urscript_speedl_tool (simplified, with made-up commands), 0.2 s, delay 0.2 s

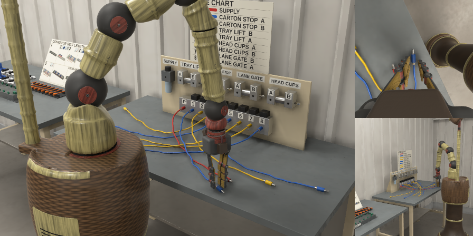R 130 774 1258, 3 100 -8, -90 -1 -43, 25. Base. Camera 805, -1 38 92, 100 2 0

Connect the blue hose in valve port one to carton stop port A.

speedl(in_tool([0.000, 0.000, 0.006, 0.00, 0.00, 0.00]), a=5)
rq_move(207)
set_base([0.000, 0.000, 0.00])
